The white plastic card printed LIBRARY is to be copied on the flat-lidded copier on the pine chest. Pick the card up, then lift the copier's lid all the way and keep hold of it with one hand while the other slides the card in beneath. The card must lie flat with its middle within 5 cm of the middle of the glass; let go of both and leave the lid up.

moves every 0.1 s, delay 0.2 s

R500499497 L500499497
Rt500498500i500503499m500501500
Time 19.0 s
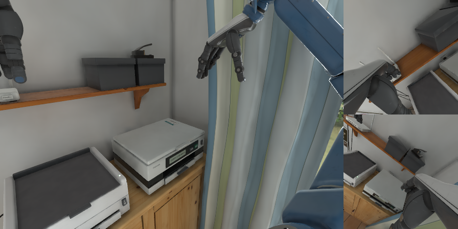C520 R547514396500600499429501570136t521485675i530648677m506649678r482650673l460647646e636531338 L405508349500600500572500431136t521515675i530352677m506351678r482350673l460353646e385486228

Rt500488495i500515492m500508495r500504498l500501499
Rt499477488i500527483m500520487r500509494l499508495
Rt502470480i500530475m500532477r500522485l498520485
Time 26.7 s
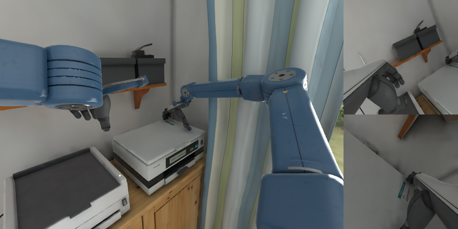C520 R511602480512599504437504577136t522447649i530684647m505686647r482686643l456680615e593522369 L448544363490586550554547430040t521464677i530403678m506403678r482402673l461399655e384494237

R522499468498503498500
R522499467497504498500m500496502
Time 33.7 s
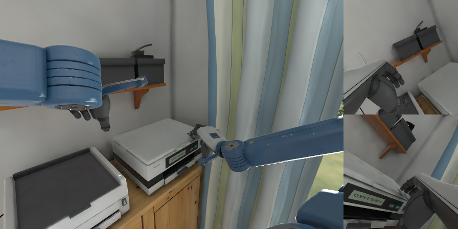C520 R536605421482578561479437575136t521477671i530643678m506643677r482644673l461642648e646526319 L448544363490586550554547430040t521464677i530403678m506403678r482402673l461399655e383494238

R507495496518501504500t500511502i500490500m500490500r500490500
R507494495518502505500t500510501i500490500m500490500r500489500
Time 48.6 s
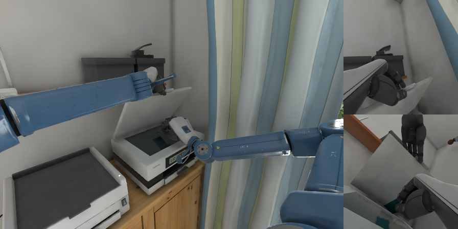C520 R493593443445544571473410535000t522559676i530576678m505575677r483571673l461574655e633555348 L491535435533562571532564430005t522444677i530418678m506417676r482419672l461417655e411531282

R495505504
hold
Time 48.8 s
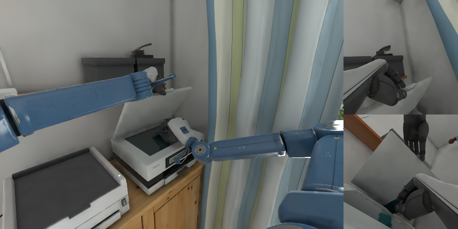C520 R492595444445544571473410535000t522559676i530576678m505575677r483571673l461574655e631557351 L491535435533562572532564430005t522444677i530418678m506417675r482420672l461417655e411531282

hold
hold
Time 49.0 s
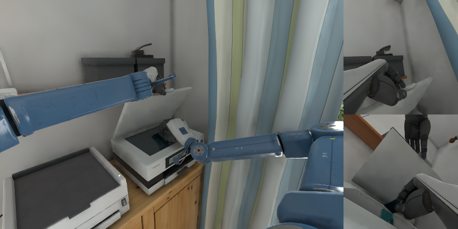C520 R490597446445544571473410534000t522559676i530576678m505575677r483571673l461574655e630559352 L491535435533562572532564430005t522444677i530418678m506417675r482420672l461417655e411531282

hold
Rt501511496i499492497m501496498
R499499498t500504499i500497499m500498499
Rt500499500i500501500m500501500
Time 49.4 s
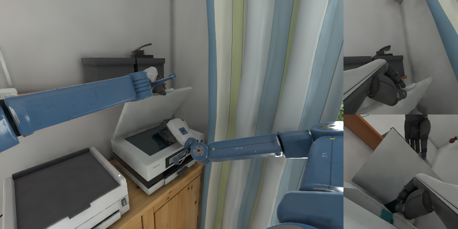C520 R490597446445544571473410534000t522559676i530576678m505575677r483571673l461574655e630559352 L491535435533562572532564430005t522444677i530418678m506417675r482420672l461417655e411531282

Rr500501500l500501500
R500498498i500501500m500501500r500502500l500502500
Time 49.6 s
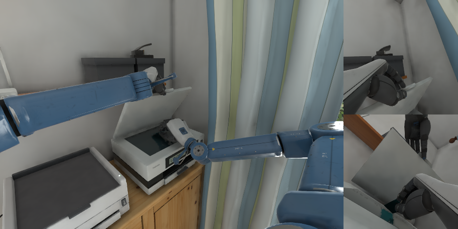C520 R490597446445544571473410534000t522558676i530576678m506575677r483571673l461574655e630559352 L491535435533562572532564430005t522444677i530418678m506417675r482420672l461417655e411531282

Rt500499500i500501500m500501500l500502500
Rt500497500i500503500m500503500r500504500l500504500
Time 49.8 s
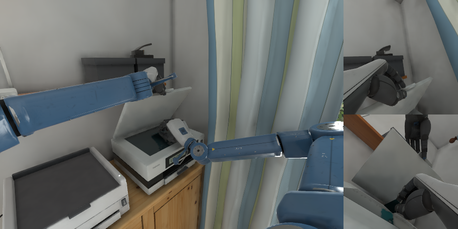C520 R490597446445544571473410534000t522557677i530577678m505576678r483571673l461574655e629559352 L491535435533562572532564430005t522444677i530418678m506417675r482420672l461417655e411531282

Rt500492500i500507500m500507500r500508500l500508500
Rt500492500i500507500m500508500r500510499l500510500
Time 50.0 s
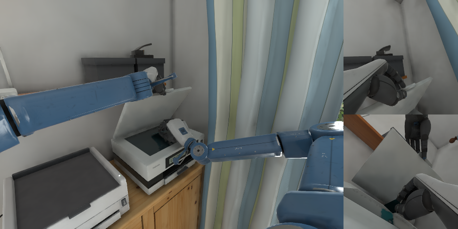C520 R490597446445544571473410534000t522557676i530578678m505577678r483573673l461575655e630559352 L491535435533562572532564430005t522444677i530418678m506417675r482420672l461417655e411531282

Rr500510500l500508500
Rr500507500l500507500
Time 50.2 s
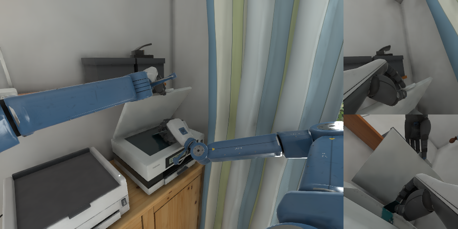C520 R490597446445544571473410534006t522553676i530581678m505580678r483576673l461579655e630559352 L491535435533562572532564430005t522444677i530418678m506417675r482420672l461417655e411531282

hold
R501498497i499500500
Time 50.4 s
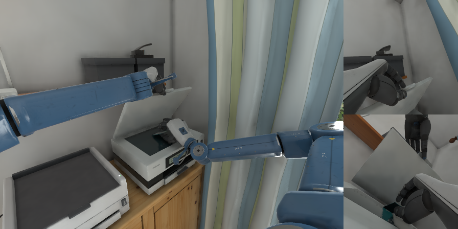C520 R490597446445544571473410534015t522548677i530585678m505585678r483583672l461585655e630559352 L491535435533562572532564430005t522444677i530418678m506417675r482420672l461417655e411531282

R505498491
R511498484
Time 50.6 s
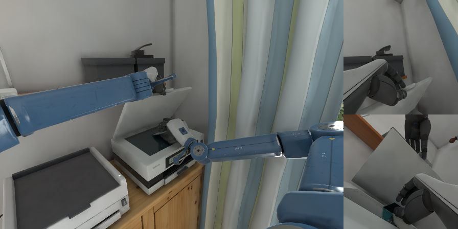C520 R490597446445544571473410534016t522548676i530586678m505585678r483586673l461589655e630559352 L491535435533562572532564430005t522444677i530418678m506417675r482420672l461417655e411531282

R516497478
R521496477
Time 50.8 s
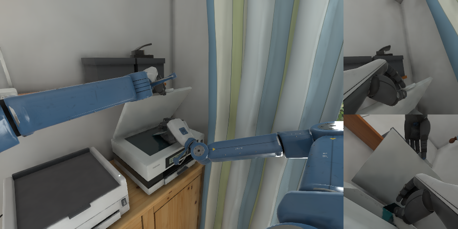C520 R491597445445544571473410534016t522548676i530586678m505585678r483587673l461589655e630558352 L491535435533562572532564430005t522444677i530418678m506417675r482420672l461417655e411531282

R529493476502501501500
R538488476503502503500
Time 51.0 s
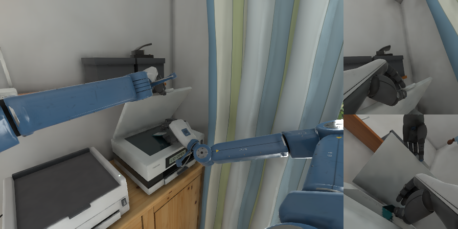C520 R493596442445543571473410534016t522548677i529586678m505585678r483587673l461589655e633555349 L491535435533562571532564430005t522444677i530418678m506417675r482420672l461417655e411531282

R544485475504503504500
R546484475505503503500
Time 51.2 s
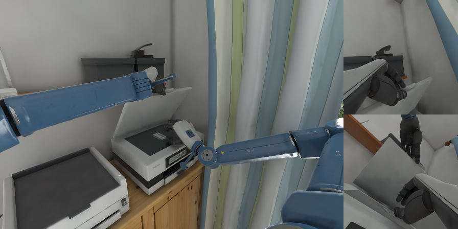C520 R498596438445543572474410534016t522548677i529586678m505585678r483587673l461589655e636551344 L491535435533562572532564430005t522444677i530418678m506417675r482420672l461417655e411531282

R545486473505503503500
R544489471505503503500
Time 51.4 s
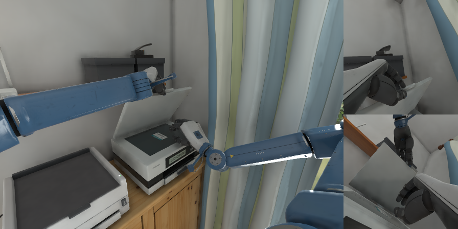C520 R509592432446539575478408531016t522548677i529586678m505585678r483587673l461590655e640545337 L491535435533562572532564430005t522444677i530418678m506417675r482420672l461417655e411531282

R543493468504504503500
R541496467504504503500
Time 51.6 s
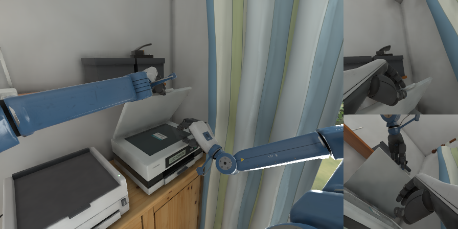C520 R518589427447535577480406528016t522548676i529586678m505585678r483587673l461590655e644540330 L491535436533562572532564430005t522444677i530418678m506417675r482420672l461417655e411531282

R535498470504504502500 L499498498
R528498477503503502500
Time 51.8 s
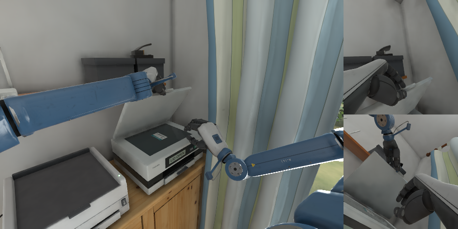C520 R525587423448532579482405526016t522548677i529586678m505585678r483587673l461590655e646535323 L491535436533562572532564430005t522444677i530418678m506417675r482420672l461417655e411531282

R516499486
hold
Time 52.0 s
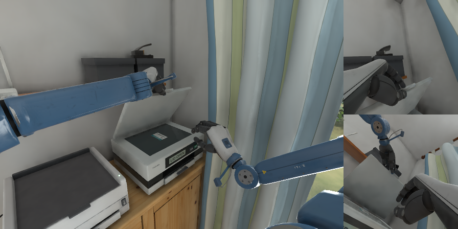C520 R535586415450527582486404523016t522548677i529586678m505585678r483587673l461590655e648531317 L491535436533562572532564430005t522444677i530417678m506417675r482420672l461417655e411531282

hold
hold
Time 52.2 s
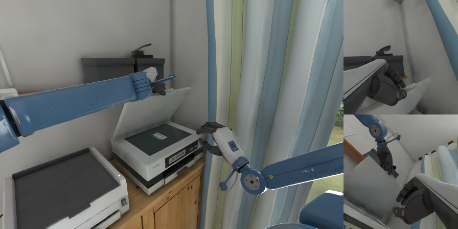C520 R539586413451526583487403522016t522548677i529586678m505585678r483587673l461590655e649530314 L491535436533562572532564430005t522444677i530417678m506417675r482420672l461417655e411531282

L499499498t498484494i500509497r500501500
Lt499494498i500503499r500501500
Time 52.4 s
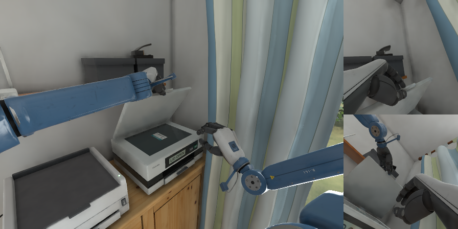C520 R539586412451526583487403523016t522548677i529586678m505585678r483587673l461590655e649530314 L491535436533562572532564430005t522444677i530417678m506417675r482420672l461417655e411531282

Lt500501500i500499500r500499500
Lm500499500l500499500
Li500499500m500498500r500498500l500498500
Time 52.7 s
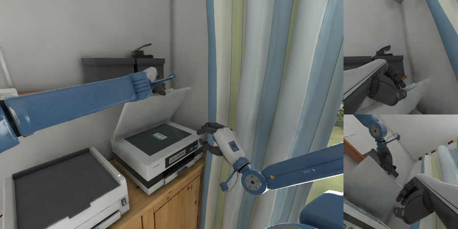C520 R539586412451526583487403523016t522548677i529586678m505585678r483587673l461590655e649529314 L491535436533561572532564430006t522444677i530417678m506417675r482420672l461417655e411531282

L500500498t499500500i500499500r500498500l500498500
Lt499502500i500497500m500496500r500496500l500496500
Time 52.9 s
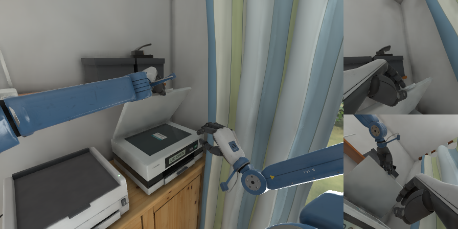C520 R539586412451526583487404523016t522548677i529586678m505585678r483587673l461590655e649529314 L491535436533561572532564430009t522446677i530416678m506416675r482419672l461417655e410531282

Lt499509499i500494500m500492501r500493500l500492500
Lt499516499i500491500m500488502r500490501l500490500
Lt498521499i500490500m500486502r500489501l500489500
